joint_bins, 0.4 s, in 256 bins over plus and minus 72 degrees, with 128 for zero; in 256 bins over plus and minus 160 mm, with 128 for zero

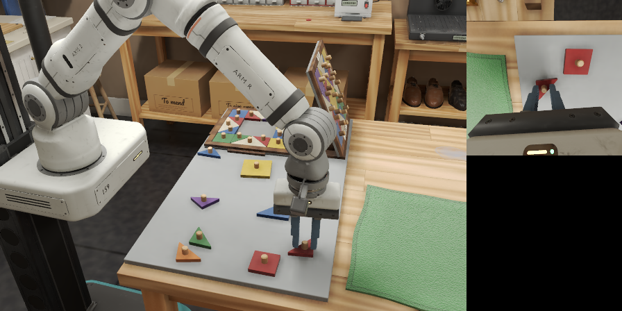R joints 12 44 86 0 50 71, 659 -132 937, 0 0 -100, -99 -11 0, 22. Torso joints 538. Base. Camera 752 -755 1504, -29 80 -52, 95 31 -5

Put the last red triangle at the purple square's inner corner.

128 128 128 128 128 128 0 128 128 128 128
